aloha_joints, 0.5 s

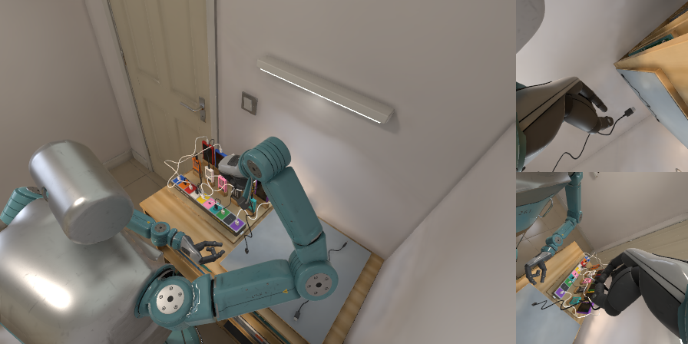R joints 107 53 -37 113 115 -102 -11, 355 -217 1308, 29 -6 -95, 20 98 0, 0, tips 19 36 106, 20 53 108, 6 46 62. L joints 45 21 -89 108 -41 -8 -7, 346 -161 928, 74 -67 -7, 67 74 0, 5, tips 15 -32 124, 16 -62 125, 7 -43 74. Torso joints 318. Base. Camera -62 -441 1843, 65 27 -71, 46 -88 9
[0.786, 0.368, -1.555, 1.887, -0.720, -0.146, -0.126, 0.06, 0.015, -0.032, 0.124, 0.016, -0.062, 0.125, 0.007, -0.043, 0.074, 1.863, 0.929, -0.646, 1.967, 2.014, -1.778, -0.189, 0.00, 0.019, 0.036, 0.106, 0.020, 0.053, 0.108, 0.006, 0.046, 0.062, 0.318, 0.000, 0.000, 0.000]

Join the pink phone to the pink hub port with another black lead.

[1.251, 0.250, -1.884, 1.866, -0.308, -0.267, 0.052, 0.33, 0.015, -0.015, 0.124, 0.015, -0.079, 0.125, 0.007, -0.043, 0.073, 1.779, 0.994, -0.643, 2.090, 2.008, -1.696, -0.178, 0.00, 0.020, 0.046, 0.100, 0.022, 0.041, 0.099, 0.006, 0.046, 0.062, 0.318, 0.000, 0.000, 0.000]
